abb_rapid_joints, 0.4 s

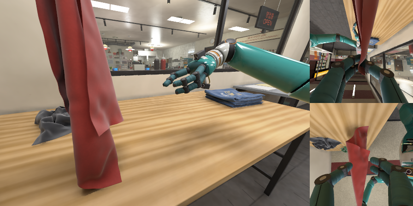R joints 35 51 -3 91 116 -89 -153, 447 -217 1030, -1 91 -42, -100 -1 -1, 41, tips 0 -29 145, 12 28 147, -12 28 147. L joints 97 57 -45 86 -49 69 59, 463 8 1316, 1 -87 -49, 100 1 0, 0, tips 0 6 146, 12 -5 148, -12 -3 147. Torso joints 486. Base. Head -25 20. Camera 193 -39 1084, 85 -40 -34, -42 -91 0
T_ROB_R: MoveAbsJ [34.9,51.1,-2.9,91.4,116.0,-89.0,-152.5], vmax, fine, tool0;
T_ROB_R: g_MoveTo 40.6;
T_ROB_R: Set_thumb [0.0,-29.5,145.2];
T_ROB_R: Set_index [11.5,28.3,146.8];
T_ROB_R: Set_middle [-11.5,28.2,146.6];
T_ROB_L: MoveAbsJ [97.0,56.7,-45.3,85.7,-48.8,69.1,58.8], vmax, fine, tool0;
T_ROB_L: g_MoveTo 0.0;
T_ROB_L: Set_thumb [0.0,6.3,146.0];
T_ROB_L: Set_index [11.5,-4.6,147.5];
T_ROB_L: Set_middle [-11.5,-2.6,147.1];
Set_torso [486.1];
Set_base [0.0,0.0,0.0];
Set_head [-25.0,20.0];

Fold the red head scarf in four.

T_ROB_R: MoveAbsJ [33.6,50.3,-3.1,89.9,115.5,-89.3,-154.7], vmax, fine, tool0;
T_ROB_R: g_MoveTo 40.7;
T_ROB_R: Set_thumb [0.0,-29.3,145.1];
T_ROB_R: Set_index [11.5,28.4,146.7];
T_ROB_R: Set_middle [-11.5,28.1,146.7];
T_ROB_L: Set_thumb [0.0,-12.5,136.2];
T_ROB_L: Set_index [11.5,11.5,139.7];
T_ROB_L: Set_middle [-11.5,10.8,140.3];
